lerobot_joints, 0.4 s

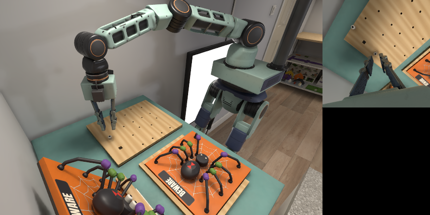R joints 23 75 55 44 -53 79 -49, 709 -65 74, -1 0 -100, -88 48 1, 25. Torso joints 418. Camera 848 439 486, -50 -66 -57, -80 60 2
{"j1.pos": 23.1, "j2.pos": 74.6, "j3.pos": 54.9, "j4.pos": 44.2, "j5.pos": -53.5, "j6.pos": 79.0, "j7.pos": -49.1, "grip.pos": 18, "t1.pos": 417.6}

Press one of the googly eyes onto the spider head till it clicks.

{"j1.pos": 22.4, "j2.pos": 77.5, "j3.pos": 54.4, "j4.pos": 42.1, "j5.pos": -54.3, "j6.pos": 77.5, "j7.pos": -50.3, "grip.pos": 18, "t1.pos": 417.8}
